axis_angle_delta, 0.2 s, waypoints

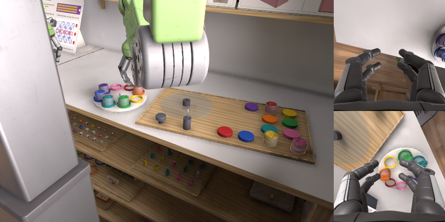R 414 129 903, 0 1 -100, -79 62 1, 46, tips 18 -31 147, 18 31 146, -18 31 147, -18 -31 147. L 328 496 935, 0 0 -100, 23 -97 0, 40, tips 18 28 147, 18 -28 147, -18 -28 146, -18 28 147. Base. Camera -256 -385 1277, 74 43 -52, 51 -86 1

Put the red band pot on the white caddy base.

right position: 2.2 -5.0 -0.1; rotation: -0.98 0.18 -0.02 0.6; gripper: 4.6; thumb: 0.0 0.0 0.0; index: 0.0 -0.1 0.0; middle: 0.0 0.0 0.0; ring: 0.0 0.0 0.0
left rotation: 1.00 -0.07 -0.05 0.1; gripper: 4.0; thumb: 0.0 0.0 0.0; index: 0.0 0.0 0.0; middle: 0.0 0.0 0.0; ring: 0.0 0.1 0.0
base: 0.0 0.0 0.0
